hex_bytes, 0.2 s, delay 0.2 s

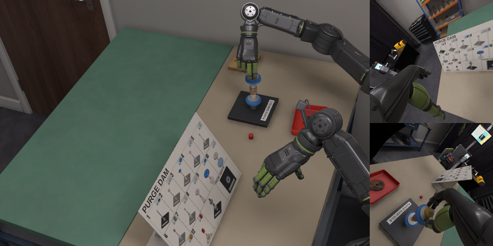R 120 1263 1509, -1 100 -1, -15 -2 -99, 30, tips 14 24 124, 24 69 125, 6 69 126, -10 41 65, -21 39 59. L 132 1094 861, 0 100 0, 98 0 21, 96, tips 15 12 123, 21 -106 124, 4 -106 125, -13 -107 122, -28 -104 102. Base. Camera 1459, -7 70 71, 99 10 0

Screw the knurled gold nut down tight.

800800800800800800CDC8008008008017E58018007EE801800800800800800800800800800800800800000800800800800800800800800800800800800800800800800800800
